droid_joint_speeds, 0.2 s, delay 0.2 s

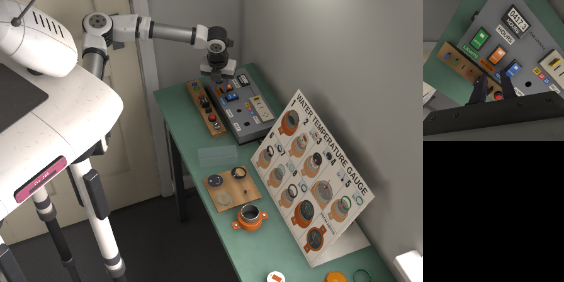R joints -45 104 99 100 83 78 -80, 773 -27 89, 8 4 -100, 44 -90 0, 27. Torso joints 613. Base. Camera -347 -982 1514, 49 44 -76, 64 -77 -3

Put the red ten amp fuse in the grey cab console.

[-0.31, -0.02, 0.07, 0.10, -0.09, -0.09, -0.78, 0.76, 0.000, 0.000, 0.000, 0.00]
